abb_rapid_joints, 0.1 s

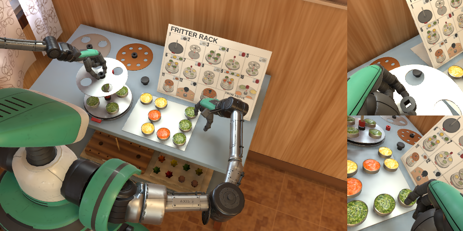R joints 67 64 -57 87 108 -69 -31, 523 -270 92, -20 17 -97, 64 77 0, 42, tips 15 8 124, 15 86 126, 6 43 74, -10 40 66, -21 39 59. L joints -20 135 19 118 120 -17 38, 504 152 180, -8 -40 -91, -99 17 1, 12, tips 15 -28 125, 15 -65 125, 7 -45 62, -10 -43 56, -22 -41 51. Torso joints 232. Base. Camera -187 -507 1213, 51 25 -83, 43 -90 -1
T_ROB_R: MoveAbsJ [66.6,64.0,-57.2,87.4,108.3,-68.6,-31.1], vmax, fine, tool0;
T_ROB_R: g_MoveTo 41.7;
T_ROB_R: Set_thumb [15.2,7.8,124.4];
T_ROB_R: Set_index [15.3,85.7,125.7];
T_ROB_R: Set_middle [6.4,43.1,73.9];
T_ROB_R: Set_ring [-9.8,40.0,65.5];
T_ROB_R: Set_little [-21.0,38.9,59.3];
T_ROB_L: MoveAbsJ [-19.7,134.8,19.1,118.2,119.5,-17.4,37.9], vmax, fine, tool0;
T_ROB_L: g_MoveTo 12.4;
T_ROB_L: Set_thumb [14.6,-27.6,124.5];
T_ROB_L: Set_index [14.9,-65.1,125.4];
T_ROB_L: Set_middle [6.9,-45.0,62.3];
T_ROB_L: Set_ring [-10.1,-43.2,55.6];
T_ROB_L: Set_little [-21.8,-41.5,51.0];
Set_torso [232.0];
Set_base [0.0,0.0,0.0];

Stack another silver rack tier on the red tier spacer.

T_ROB_R: MoveAbsJ [66.5,64.0,-57.3,87.3,108.3,-68.6,-31.2], vmax, fine, tool0;
T_ROB_R: Set_index [15.4,85.5,125.7];
T_ROB_R: Set_middle [6.4,43.1,74.0];
T_ROB_R: Set_ring [-9.8,40.0,65.3];
T_ROB_R: Set_little [-20.9,39.0,58.6];
T_ROB_L: MoveAbsJ [-20.6,135.2,18.8,118.1,119.0,-16.3,38.2], vmax, fine, tool0;
T_ROB_L: g_MoveTo 0.0;
T_ROB_L: Set_thumb [16.0,-42.0,120.8];
T_ROB_L: Set_index [16.8,-50.4,121.0];
T_ROB_L: Set_middle [6.9,-45.1,62.2];
T_ROB_L: Set_ring [-10.4,-42.7,55.6];
T_ROB_L: Set_little [-21.2,-41.0,51.6];
